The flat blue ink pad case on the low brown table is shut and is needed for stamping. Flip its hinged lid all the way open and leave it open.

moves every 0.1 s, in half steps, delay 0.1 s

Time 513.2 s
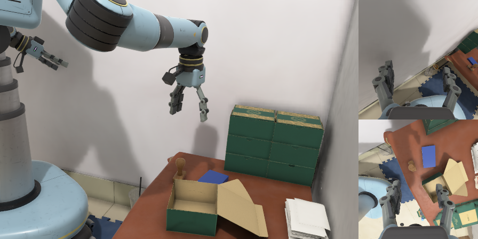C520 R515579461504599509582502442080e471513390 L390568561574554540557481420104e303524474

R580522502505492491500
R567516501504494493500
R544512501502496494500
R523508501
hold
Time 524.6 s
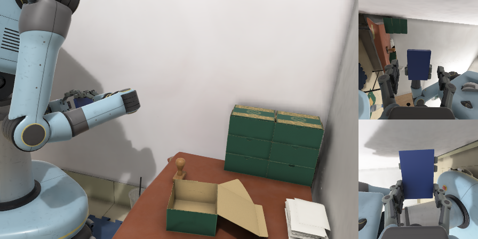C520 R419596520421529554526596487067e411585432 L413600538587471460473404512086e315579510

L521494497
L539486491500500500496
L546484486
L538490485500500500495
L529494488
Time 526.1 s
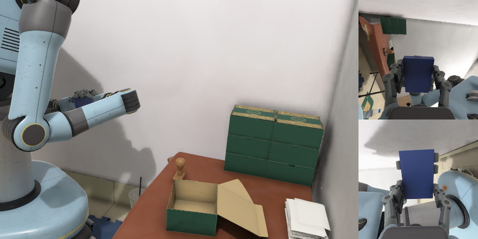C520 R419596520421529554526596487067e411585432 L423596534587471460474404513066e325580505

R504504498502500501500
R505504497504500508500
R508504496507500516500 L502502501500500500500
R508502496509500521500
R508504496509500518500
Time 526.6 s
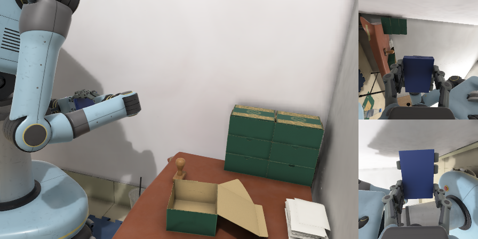C520 R419596520420523555521597490067e413585431 L423596534587471460474404512066e325580504

R505504497504500511500
hold
hold
R503504497500500500500 L503500500500500500518
hold
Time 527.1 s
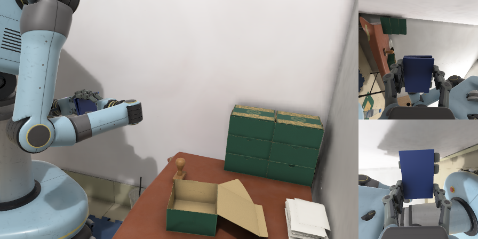C520 R420596520418514556512599494067e415585430 L423596535587471460474404512066e325580505

hold
hold
L500506500
L488508505
R506502500 L474512512
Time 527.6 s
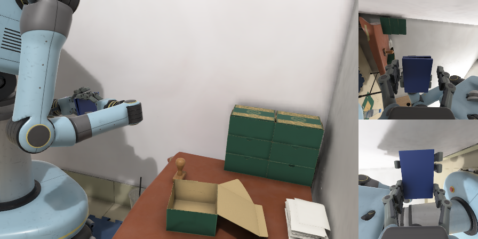C520 R420596519418514556512599493067e415585430 L423596535587471460474404512084e325580505

R519504493498498496500 L465516517
R535506483495498490500 L460518519
R557508472490498484500 L462516517
R575510467487500478500 L467514514
R592510460486500473500 L478510510
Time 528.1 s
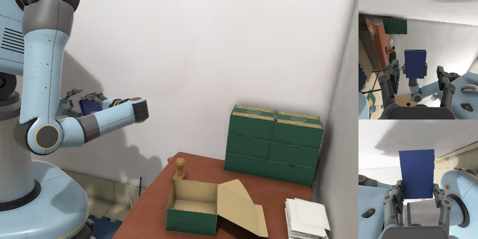C520 R427596516419522554519598490067e424584425 L414599539587471460474404512084e316580511

R598512455486498470500 L486508507
R602512453486498470500
R605514453485498469500
R605514453485498469500
R605514453486498467500
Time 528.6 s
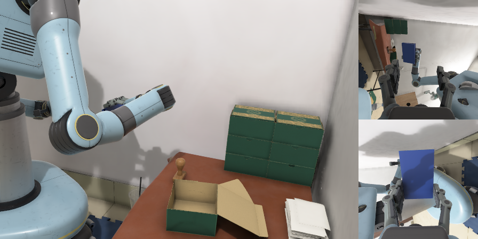C520 R452598505427549549544587478067e452575411 L410600541587471460474404512084e312579513

R607512451486496464500
R607512451486496464500
R608514452486496464500
R608514452487496466500
R610512454487496463500
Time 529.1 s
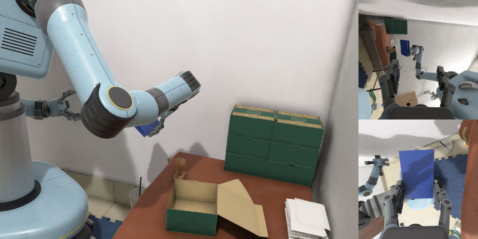C520 R479600492445574539568567470067e472558402 L410600541587471460474404512084e312579513

R610512454487496463500
R612512454487496463500
R612512454487494463500
R612512454487494463500
R611516455487494463500
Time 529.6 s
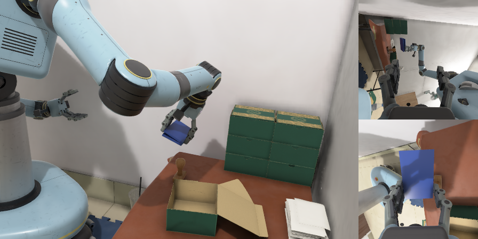C520 R506602480470591527587538468067e482544398 L410600541587471460474404512084e312579513

R610526457488494461500
R600544462488494464500
R569574474492496475500
R535600490
R513604498
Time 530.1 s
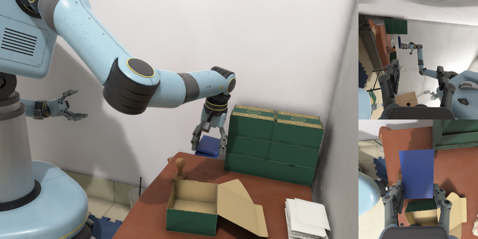C520 R530611469496598517595509471067e482547401 L410600541587471460474404512084e312579513

R506594500
R503578500
R503564500
R503542500
R503526500
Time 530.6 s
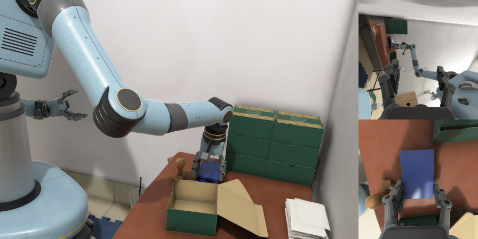C520 R531632469498599517595507471067e474563410 L410600541587471460474404512084e312579513

R503514500
R503512500
hold
hold
hold
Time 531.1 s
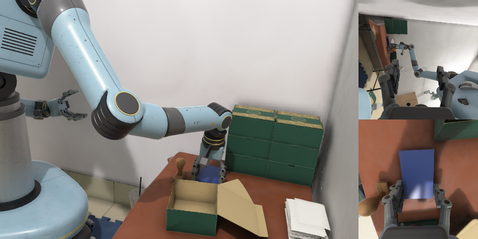C520 R531635469498599517595507470067e473564411 L410600541587471460474404512084e312579513

hold
L503504500
L504504498
L504504498
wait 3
R504506501499500502510
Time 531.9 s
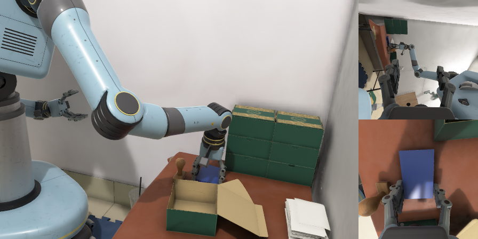C520 R531635469498599517595507471067e473564411 L410601541587471460474404512084e313579513

R504506501499500502509
hold
hold
R506502500497500500500
R506494500493500502500
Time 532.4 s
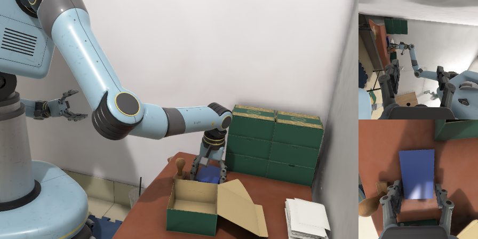C520 R531635469498599516595507471076e473565412 L410601541587471460474404512084e313579513

R504492501492500504474
hold
hold
R506506500
hold
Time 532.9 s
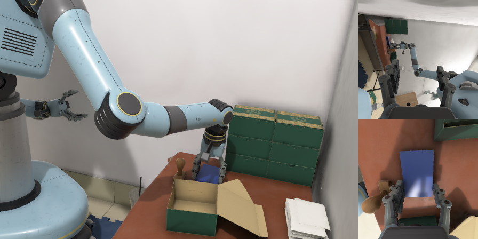C520 R531633469496599512595507470066e474565414 L410601540587471460474404512084e313579513

hold
R506504500501500508500
R507500498506500524500
R510496498510500535500
R513496498512500539500
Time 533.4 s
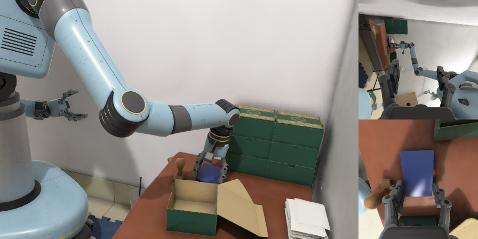C520 R531632468485598515594519471066e477565416 L410601541587471460474404512084e313579513

R514496499512500539500
R517496499512500539500
R521498497510502537500
R525500495510502537500
R521502497508500528500
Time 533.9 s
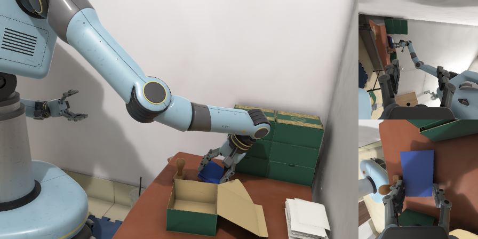C520 R534629468453584526581553475065e488562432 L410601540587471460474404512084e313579513

R518506497502500513500
hold
hold
R514510499
R511510499498502496500
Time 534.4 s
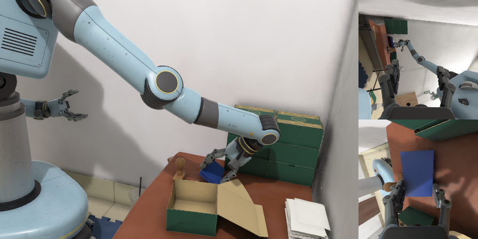C520 R534629468445579528576561476066e496557442 L410601540587471460474404512084e313579513

R508512499494500485500
R502514501492500475500
R495514503490500468500
R493514502490500465500
R493516502491500464500
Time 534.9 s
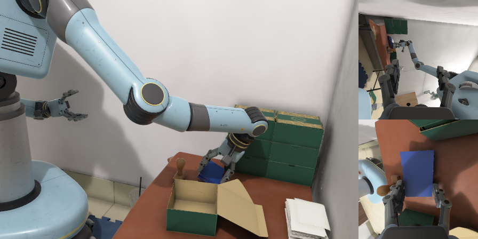C520 R533630468462590521586543473065e487562430 L410601541587471460474404512084e313579513

R496516502491500467500
R497516503490500468500
R500514503490500471500
R502512501494500476500
R504510501496500486510
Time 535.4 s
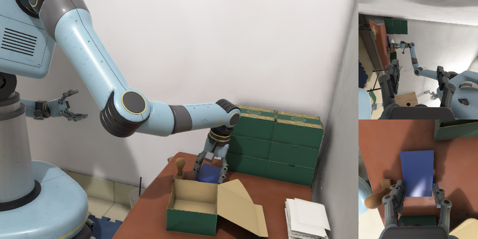C520 R531632469490599513595513470066e477565416 L410601541587471460474404512084e313579513

R504508501500500494500
hold
hold
R504510498501500496500
R503518497503500484500
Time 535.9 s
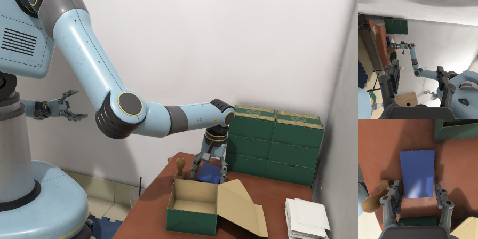C520 R531633469495599512595509470076e475565414 L410601541587471460474404512084e313579513

R501520498505500481500
R503516500
hold
hold
hold
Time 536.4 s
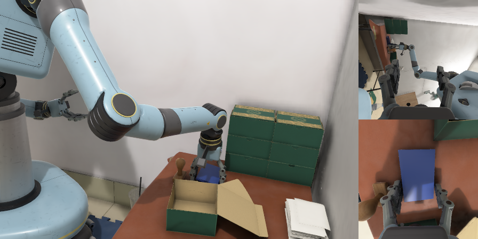C520 R531635468504599515596501471076e472565410 L410601541587471460474404512084e313579513

R503506500498500499474
hold
hold
hold
hold
hold
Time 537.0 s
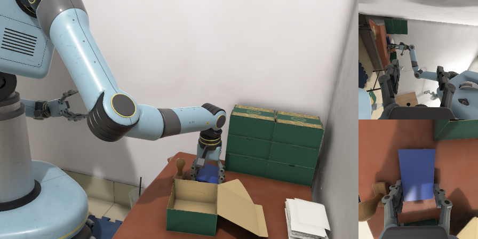C520 R531635468505599514596500471068e471565410 L410601540587471460474404512084e313579513

R504492498
R504468498500502500500
R504438501
R504412501
R499398502502500501500
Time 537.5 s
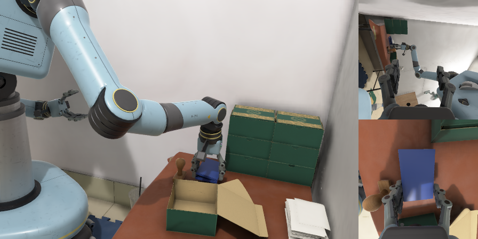C520 R531628468505599514595499470067e474560406 L410601540587471460474404512084e313579513

R489398507503500505500
R465418520506502515500
R433448535507504526500
R409474546509506533500
R398490550512506536500
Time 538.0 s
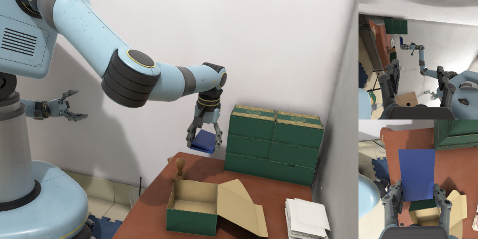C520 R523605472497598517594508468067e483540397 L410601541587471460474404512084e313579513

R395496550513506537500
R395498550513506537500
R398498550513506537500
R398496550512506536500
R398496550512504536500
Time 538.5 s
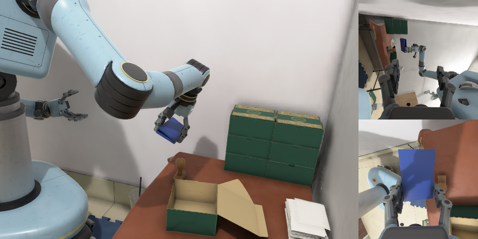C520 R496602484469591528585540466067e479548398 L410601540587471460474404512084e313579513

R397496551513504534500
R397496551514504536500
R396494549513504534500
R396494549514502533500
R398494550514502533500
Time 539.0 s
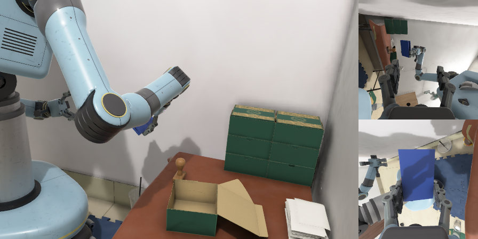C520 R468600497445574538568566468067e465565405 L410601540587471460474404512084e313579513

R398494550514502533500
R399494548515502531500
R398494547515502531500 L504504495
R399494548517502530500 L506504490
R403494547515502529500 L509504486
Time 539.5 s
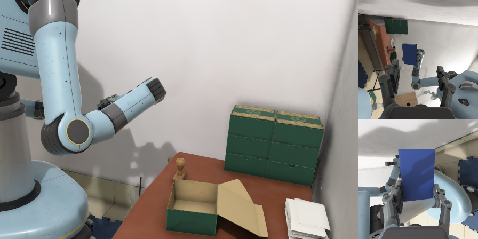C520 R441598509429551548546586477067e440581417 L411601540587471460474404512084e313579513

R416494541513502524500 L512500489
R430496533512502520500 L514500493
R451496524508500515500 L512500495
R470498514505500510500 L508500496
R489502507
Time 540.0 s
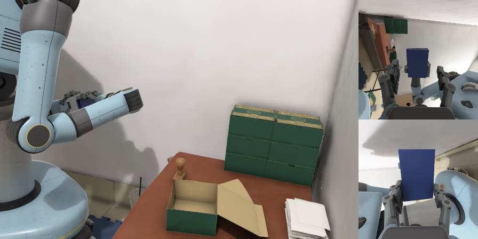C520 R420596519422531554528595486067e414585430 L413600538587471460474404512084e315579510

R499504502502500501500 L503502500
hold
hold
L521494497
L541486492500500500497
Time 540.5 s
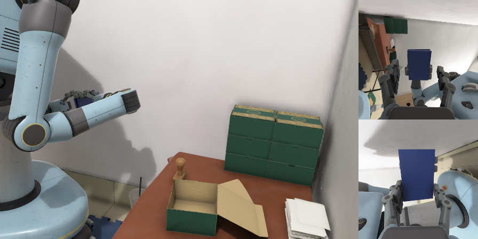C520 R419596520421529554526596487067e411585432 L413600538587471460474404512084e316579510

L547484487
L538490485500500500497
L529494488
L521496491
hold
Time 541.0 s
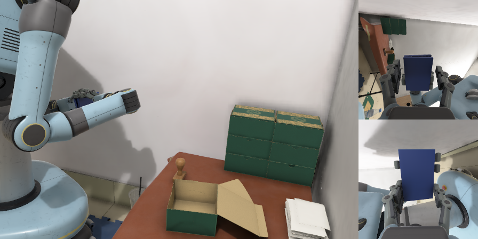C520 R419596520421529554526596487067e411585432 L422597535587470460473404512080e324580505

hold
hold
L503502500500500500475
hold
hold
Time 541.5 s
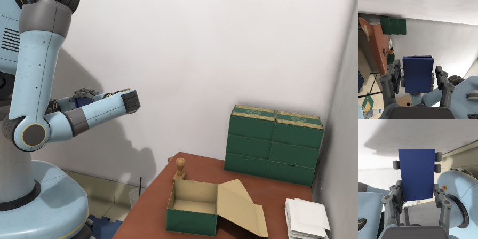C520 R419596520421529554526596487067e411585432 L424596535587470460473404512076e325580505

hold
hold
hold
R504504498503500505500
R505504497505500512500
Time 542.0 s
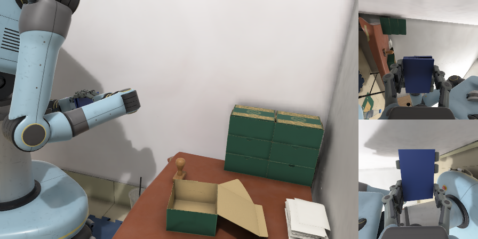C520 R419596520421529554526596487067e411585432 L424596535587471460473404512066e325580505

R508502496510500519500
R508500496511500525500
R508500496509500521500
R505502497504498511500
L501502498500502500500
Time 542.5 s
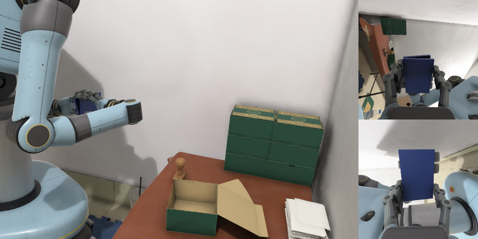C520 R420596519418514556513599493067e415585430 L424596535587470460473404512066e325580504

hold
hold
L503504500500502500517
hold
hold
hold
